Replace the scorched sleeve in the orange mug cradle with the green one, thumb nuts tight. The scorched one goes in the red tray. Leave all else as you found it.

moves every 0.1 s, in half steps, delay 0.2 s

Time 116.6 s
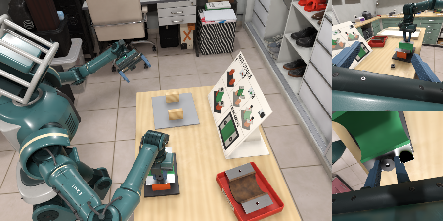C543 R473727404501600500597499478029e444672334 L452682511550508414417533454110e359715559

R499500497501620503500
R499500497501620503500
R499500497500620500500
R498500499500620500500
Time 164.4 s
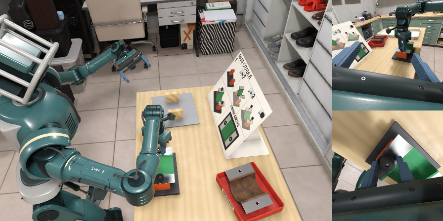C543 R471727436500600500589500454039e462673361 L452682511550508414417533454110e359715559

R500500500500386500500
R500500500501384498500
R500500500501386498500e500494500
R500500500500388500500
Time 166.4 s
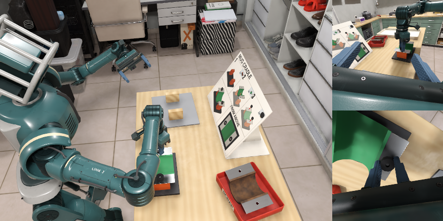C543 R471727436500600500432500574027e462673361 L452682511550508414417533454110e359715559

R500500500502582501500
R500500500502602501500e500496500
R500500500502606501500
R500500500502606501500
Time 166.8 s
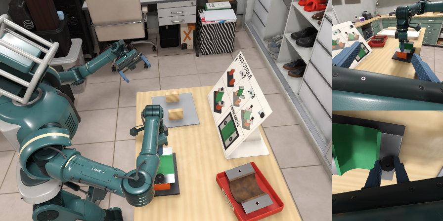C543 R471727436501600500466500594027e462674361 L452682511550508414417533454110e359715559

R500500500502606501500
R500502500502606501500
R500502500502606501500
R500502500502608501500e500496500
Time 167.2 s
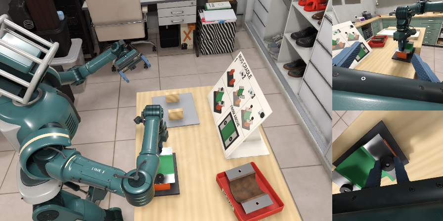C543 R471727436501600500541500591027e462674361 L452682511550508414417533454110e359715559

R500502500502608501500
R500502500502608501500
R500502500502608501500
R500502500502606501500
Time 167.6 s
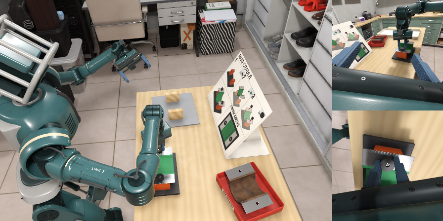C543 R471727436500600499593500537027e462673361 L452682511550508414417533454110e359715559

R500502500502606501500
R500502500502606501500e499496497
R500502500502608501500
R500502500502608501500
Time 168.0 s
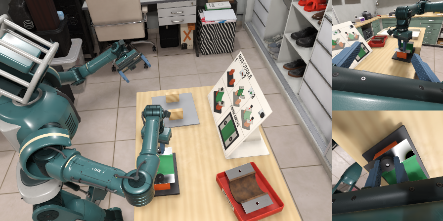C543 R471728436500600499592500462027e462674361 L452682511550508414417533454110e359715559

R500502500502608501500
R500502500502606501500
R500502500500606500500
R500502500500606500500e500494496
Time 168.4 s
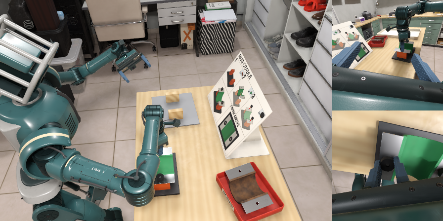C543 R471728436500600500539500408027e462674361 L452682511550508414417533454110e359715559

R500502500502606501500
R500502500500606500500
R500502500500608500500
R500502500500608500500
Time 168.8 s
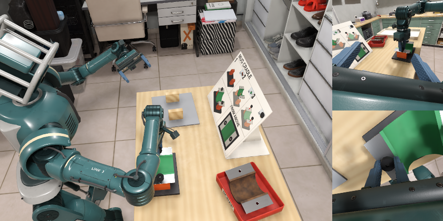C543 R471728436500600500464500407027e462673361 L452682511550508414417533454110e359715559

R500502500500602500500
R500502500502566501500
R500502500502530501500
hold
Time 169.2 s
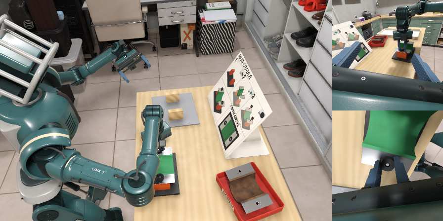C543 R470728436500600500412500452027e462674361 L452682511550508414417533454110e359715559

R501502498500506500500
R501502498500506500540
R501502498500506500540
R500500500500504500537
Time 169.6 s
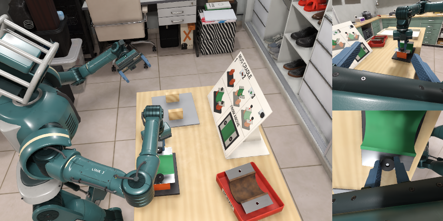C543 R470728436500600501410500457028e462674361 L452682511550508414417533454110e359715559

hold
hold
hold
hold
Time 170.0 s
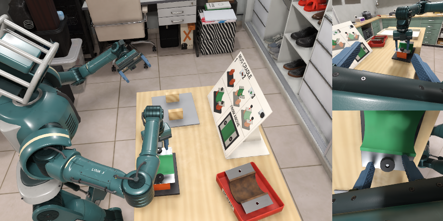C543 R470728436500600500409500459064e462674361 L452682511550508414417533454110e359715559

hold
R500496500
R500474500
R498448499501496498500
R489424494502482492500e495462488
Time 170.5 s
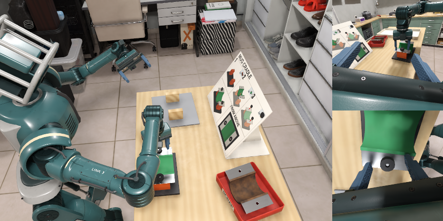C543 R471727436500600500409500459070e462674361 L452682511550508414417533454110e359715559

R479412489504464484500
R470406484506448476500
R464412482508440472500
R468428483504446475500
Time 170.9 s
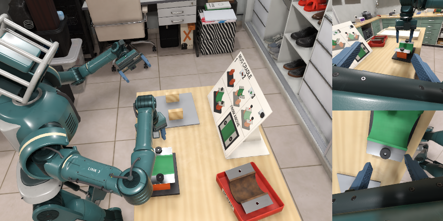C543 R468711435508600504418509443070e461667359 L452682511550508414417533455110e359714559

R475446487501460480500
R486470493499478488500
hold
hold
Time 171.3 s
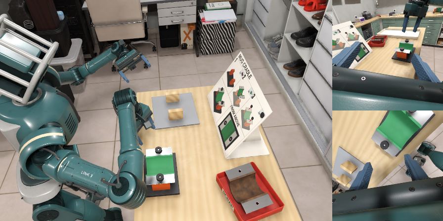C543 R462697431522597512445522420070e457662352 L452682511550508414417533455110e359714559

hold
hold
hold
hold
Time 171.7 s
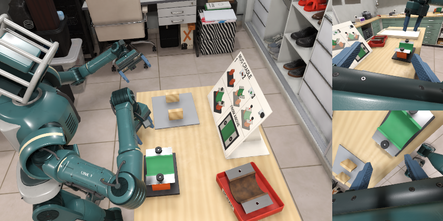C543 R461696431523597512446523419070e457661352 L452682511550508414417533454110e359714559

hold
hold
hold
hold
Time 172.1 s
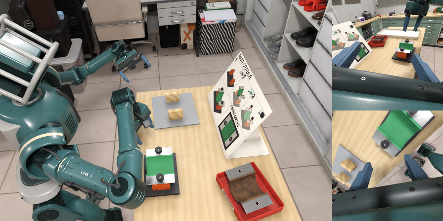C543 R461696431523597512446522419070e457662352 L452682511550508414417533454110e359714559

hold
hold
hold
hold
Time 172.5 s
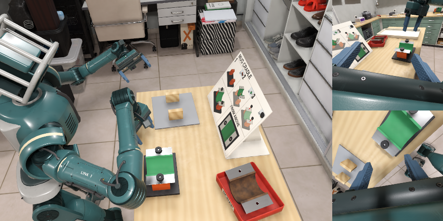C543 R461696431523597512446522419070e457662352 L452682511550508414417533454110e359714559

done
